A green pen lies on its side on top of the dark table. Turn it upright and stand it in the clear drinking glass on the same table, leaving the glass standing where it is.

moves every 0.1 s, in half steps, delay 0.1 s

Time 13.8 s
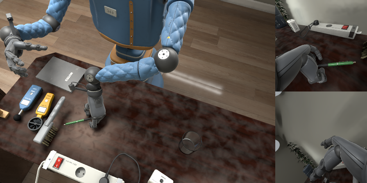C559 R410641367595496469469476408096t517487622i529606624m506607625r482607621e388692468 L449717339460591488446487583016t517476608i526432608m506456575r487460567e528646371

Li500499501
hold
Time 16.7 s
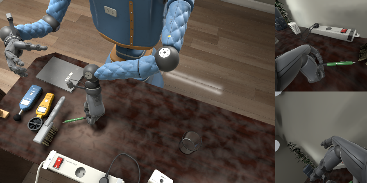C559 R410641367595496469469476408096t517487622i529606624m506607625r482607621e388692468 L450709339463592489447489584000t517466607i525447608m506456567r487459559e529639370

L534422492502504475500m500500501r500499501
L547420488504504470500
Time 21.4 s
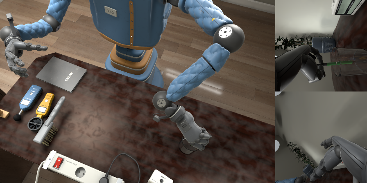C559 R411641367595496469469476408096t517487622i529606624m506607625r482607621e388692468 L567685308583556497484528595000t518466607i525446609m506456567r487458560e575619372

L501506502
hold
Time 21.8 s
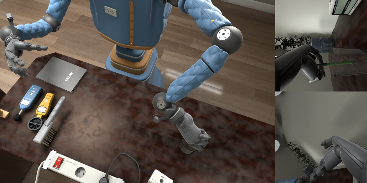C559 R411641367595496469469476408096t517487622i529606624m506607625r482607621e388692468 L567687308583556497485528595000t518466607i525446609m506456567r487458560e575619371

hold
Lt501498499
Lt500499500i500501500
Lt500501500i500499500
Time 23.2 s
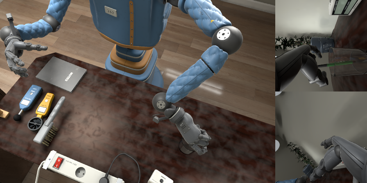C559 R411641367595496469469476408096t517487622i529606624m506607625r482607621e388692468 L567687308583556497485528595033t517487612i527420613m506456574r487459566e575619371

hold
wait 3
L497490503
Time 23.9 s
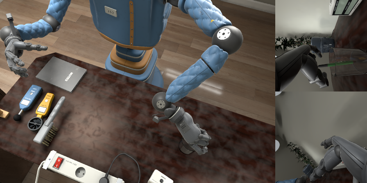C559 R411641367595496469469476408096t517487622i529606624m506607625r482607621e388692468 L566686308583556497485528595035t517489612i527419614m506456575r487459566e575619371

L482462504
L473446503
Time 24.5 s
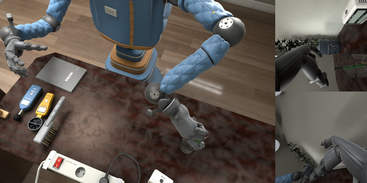C559 R410641367595496469469476408096t517487622i529606624m506607625r482607621e388692468 L557667308583556497485528595035t517489612i527419614m506456575r487459566e572609372

L475444502
L482458504
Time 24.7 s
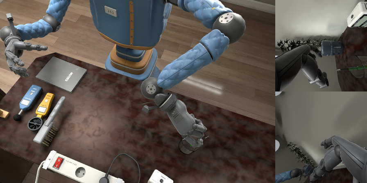C559 R410641367595496469469476408096t517487622i529606624m506607625r482607621e388692468 L554661308583556497485528595035t517489612i527419614m506456575r487459566e571606373

L486468504
L492482501
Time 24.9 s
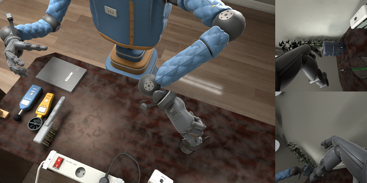C559 R410641367595496469469476408096t517487622i529606624m506607625r482607621e388692468 L552658309583556497485528595035t517489612i527419614m506456575r487459566e570605373

hold
hold
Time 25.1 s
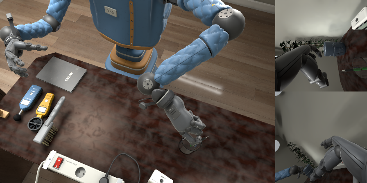C559 R410641367595496469469476408096t517487622i529606624m506607625r482607621e388692468 L552657308583556497485528595035t517489612i527419614m506456575r487459566e570605373

hold
L502498504
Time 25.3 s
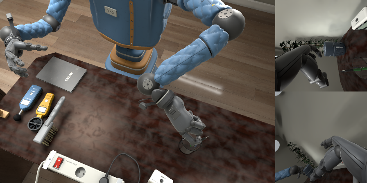C559 R410641367595496469469476408096t517487622i529606624m506607625r482607621e388692468 L552657308583556497485528595035t517489612i527419614m506456575r487459566e570605373

hold
hold
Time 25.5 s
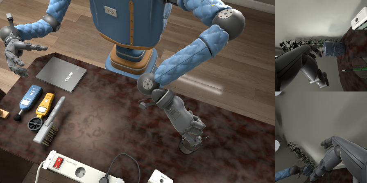C559 R410641367595496469469476408096t517487622i529606624m506607625r482607621e388692468 L552657309583556497485528595035t517489612i527419614m506456575r487459566e570605373

hold
hold
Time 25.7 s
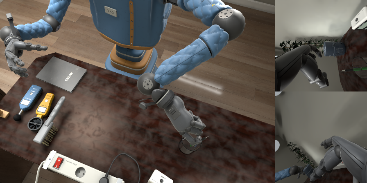C559 R410641367595496469469476408096t517487622i529606624m506607625r482607621e388692468 L552657309583556497485528595035t517489612i527419614m506456575r487459566e570605373

hold
hold
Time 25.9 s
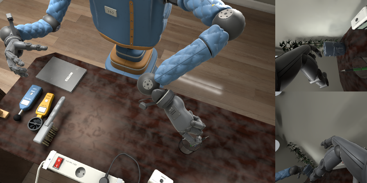C559 R410641367595496469469476408096t517487622i529606624m506607625r482607621e388692468 L552657309583556497485528595035t517489612i527419614m506456575r487459566e570605373

done
